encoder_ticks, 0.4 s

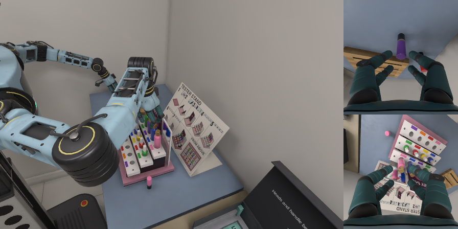R joints 113 67 -100 115 98 -90 -54, 453 -269 311, 15 3 -99, -20 98 0, 30, tips 18 -23 131, 19 23 131, -19 23 131, -19 -23 131. L joints 60 64 -79 88 72 -48 -77, 568 355 79, 42 -11 -90, 24 97 -1, 33, tips 18 24 131, 19 -25 131, -19 -24 131, -19 25 131. Torso joints 811. Base. Camera 168 -742 767, 50 61 -61, 80 -59 7
3334,2814,915,3352,3159,1024,1429,30,18,-23,131,19,23,131,-19,23,131,-19,-23,131,2728,2781,1149,3046,2869,1505,1169,33,18,24,131,19,-25,131,-19,-24,131,-19,25,131,811,0,0,2048

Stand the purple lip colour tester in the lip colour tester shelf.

3334,2815,915,3353,3159,1024,1429,30,18,-23,131,19,23,131,-19,23,131,-19,-23,131,2728,2768,1140,3028,2866,1517,1168,26,18,19,131,19,-19,131,-19,-19,131,-19,20,131,811,0,0,2048
